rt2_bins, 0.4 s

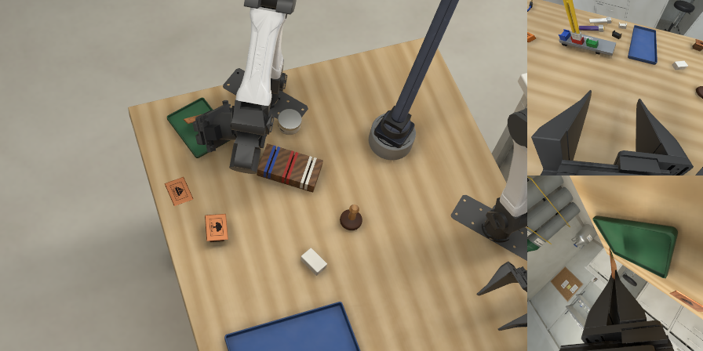R 223 -362 62, 13 -83 -54, 43 54 -73, 1. L 297 365 127, 71 -44 -54, -55 -83 -5, 75. Camera 1069 260 1696, -43 -23 -87, -54 84 4

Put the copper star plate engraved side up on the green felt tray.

0 129 128 124 128 128 128 255 128 128 128 128 128 128 0
